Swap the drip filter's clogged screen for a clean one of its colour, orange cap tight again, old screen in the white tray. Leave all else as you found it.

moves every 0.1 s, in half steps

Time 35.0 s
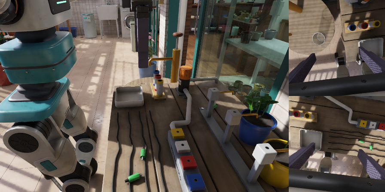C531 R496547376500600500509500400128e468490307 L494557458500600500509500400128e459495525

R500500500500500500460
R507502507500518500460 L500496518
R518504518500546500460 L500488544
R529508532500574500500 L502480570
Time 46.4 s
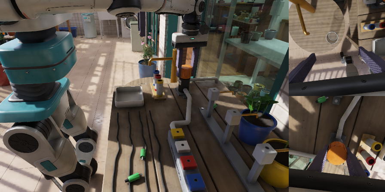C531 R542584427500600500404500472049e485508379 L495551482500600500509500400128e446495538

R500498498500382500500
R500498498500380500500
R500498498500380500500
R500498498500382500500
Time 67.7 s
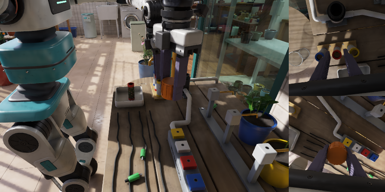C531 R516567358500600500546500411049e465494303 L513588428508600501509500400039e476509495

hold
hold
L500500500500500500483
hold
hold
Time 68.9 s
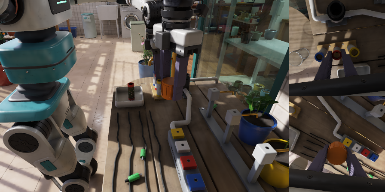C531 R516567358500600500546500411049e465494303 L513586428509600501509500400026e475508495

R500500500 L500442500
L502430500
L516420501
L536422499
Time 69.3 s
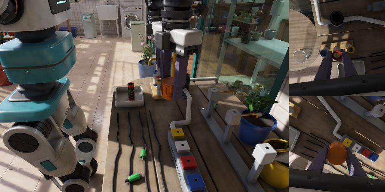C531 R516567358500600500546500411049e465494303 L516570428509600501509500400026e475501495

L562444496
L584468496
L596488495
L594500496
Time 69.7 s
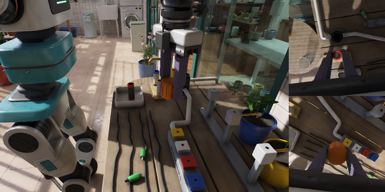C531 R516567358500600500546500411049e465494303 L533564427507600501509500400026e477499484

L572512497
L546518498
L522516500
hold
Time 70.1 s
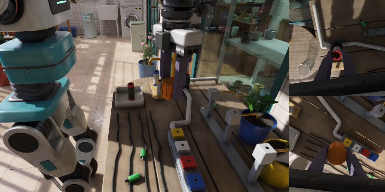C531 R516567358500600500546500411049e465494303 L542567427508600501509500400026e477501473

hold
hold
L500510498
L500522498
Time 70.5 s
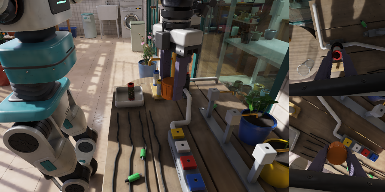C531 R516567358500600500546500411049e465494303 L542568427508600501509500400026e477502473

L500532500
L500538500
L500544500
L502544500
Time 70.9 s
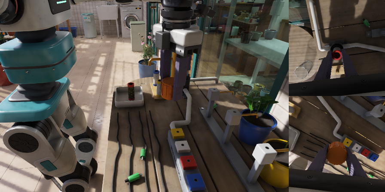C531 R516567358500600500546500411049e465494303 L542577427508600501509500400026e478506473

L500536500
L500524500
L500512500
L500504500
hold
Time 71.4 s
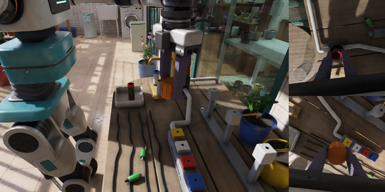C531 R516567358500600500546500411049e465494303 L542581427509600501509500400026e478509473

hold
L500504500500500500518
hold
hold
hold
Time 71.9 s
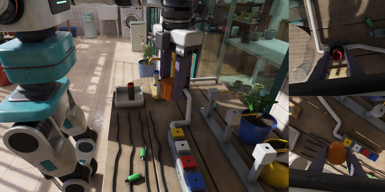C531 R516567358500600500546500411049e465494303 L542582427509600501509500400044e478509473

hold
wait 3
L500488500
L500476500
L500464500
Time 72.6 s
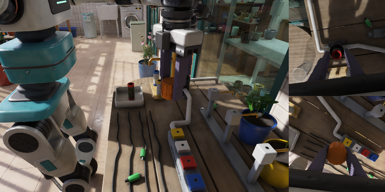C531 R516567358500600500546500411049e465494303 L542579427509600501509500400044e478508473

R502500504 L496456502
R510500523 L486452517
R518500549500498500500 L469454535500500502500
R527500574 L453466554
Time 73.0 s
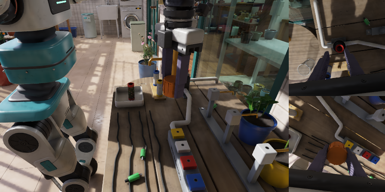C531 R518567363500600500547500412049e469494307 L539569431509600501509500400044e477502481

R532500587500498498500e551490572 L440482566498500504500
R533500593500496498500e549490580 L432490572499500506500
R535498593e544496582 L430494573e471486597
R535500593502498500500e540500587 L432496572501500506500
